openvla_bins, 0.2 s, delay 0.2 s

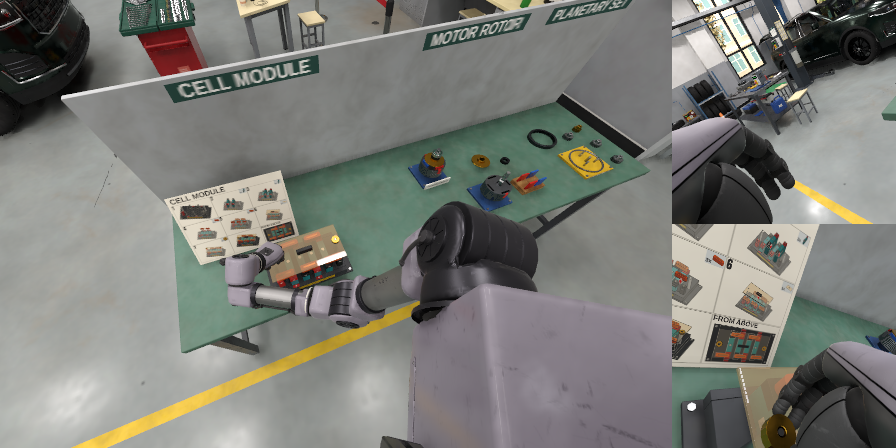R -229 134 899, 1 52 85, 39 -79 48, 27, tips 15 27 123, 23 70 124, 5 68 124, -12 43 56, -28 40 51. L -121 655 457, -27 32 91, 95 22 20, 42, tips 15 -18 124, 23 -75 125, 5 -75 125, -13 -76 122, -34 -76 109. Base. Camera 1787, 0 -52 -86

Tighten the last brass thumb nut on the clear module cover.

127 128 128 127 85 55 108 128 128 128 128 128 128 128 128 128 128 128 131 127 128 131 128 128 128 128 128 128 112 128 128 128 128 128 128 128 128 128 128 128 128 128 128 128 128 128 128
